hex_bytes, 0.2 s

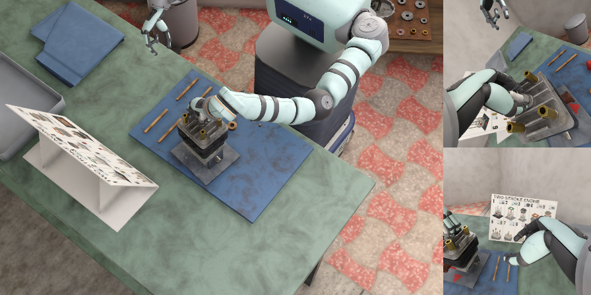R -201 1406 1110, 34 79 -52, -83 0 -56, 19, tips 13 17 105, 13 61 106, 5 37 62. L -82 1479 915, -1 100 1, 82 1 -57, 16, tips 12 -25 104, 20 -55 105, 5 -54 105. Base. Camera 1719, -2 87 48, 100 2 0

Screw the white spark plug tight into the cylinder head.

800800800800800800C1E800800800800800800800800800803808808800800800C7B7F384F80E7FF7CD80C8007DA80D800800800
